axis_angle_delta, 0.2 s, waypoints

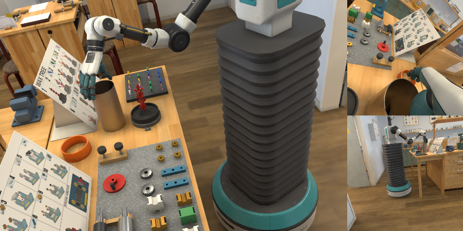R 612 -222 1035, 0 1 -100, 81 59 0, 96, tips 15 -21 118, 21 114 120, 4 114 121, -12 115 117, -28 108 100. Base. Camera 864 859 1657, -35 -72 -60, -83 54 -16

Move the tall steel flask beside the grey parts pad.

position: -0.1 0.0 -0.8; rotation: -0.76 -0.05 -0.65 0.8; thumb: 0.0 0.1 0.1; index: 0.0 0.0 0.0; middle: 0.0 -0.1 0.0; ring: 0.0 0.0 0.0; little: 0.0 0.3 -0.2
base: 0.0 0.0 0.0
